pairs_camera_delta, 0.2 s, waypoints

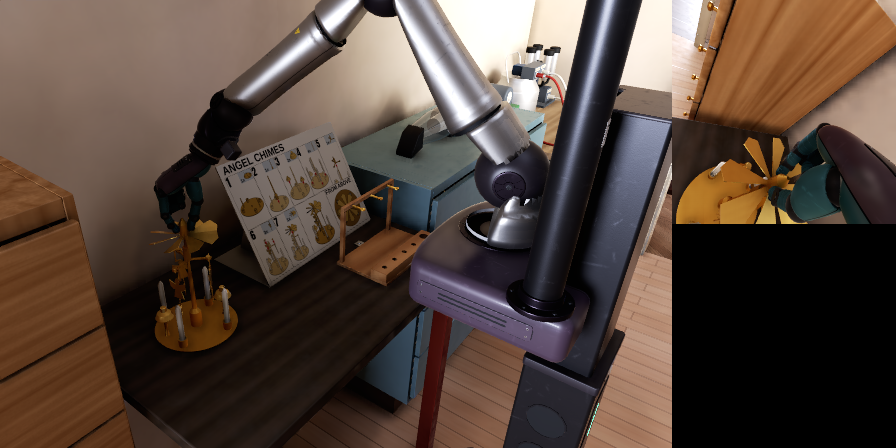R -289 2 1010, -2 87 48, -92 17 -35, 3, tips 16 34 125, 16 60 125, 7 45 62, -10 43 56, -22 42 51. Base. Camera 740, 2 -87 -49

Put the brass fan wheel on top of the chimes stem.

position x=+0 y=+4 z=+3 grip=-3 thumb thumb_x=+1 thumb_y=+12 thumb_z=-3 index index_x=+1 index_y=-11 index_z=-4 middle middle_x=+0 middle_y=+0 middle_z=+0 ring ring_x=+0 ring_y=+0 ring_z=+0 little little_x=+1 little_y=-1 little_z=+1 | base forward=+0 left=+0 turn_left=+0.0
